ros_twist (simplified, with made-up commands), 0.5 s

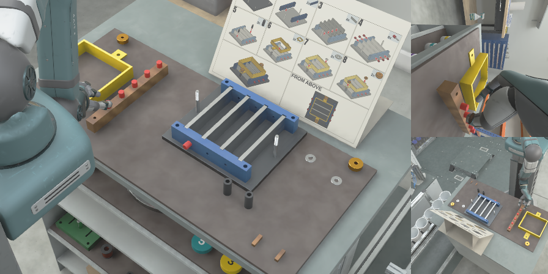R 399 207 77, 76 -13 -64, 17 99 0, 16, tips 15 25 125, 15 68 126, 6 43 74. Base. Camera -243 -622 1079, 52 42 -74, 63 -78 0

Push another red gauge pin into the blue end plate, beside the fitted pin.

twist: {linear: {x: 0.025, y: 0.000, z: -0.046}, angular: {x: 0.00, y: 0.00, z: -0.04}}
gripper: {position: 0.016}
thumb: {thumb_x: 0.000, thumb_y: 0.000, thumb_z: 0.000}
index: {index_x: 0.000, index_y: 0.000, index_z: 0.000}
middle: {middle_x: 0.000, middle_y: 0.000, middle_z: 0.000}
cmd_vel: {linear: {x: 0.000, y: 0.000}, angular: {z: 0.000}}
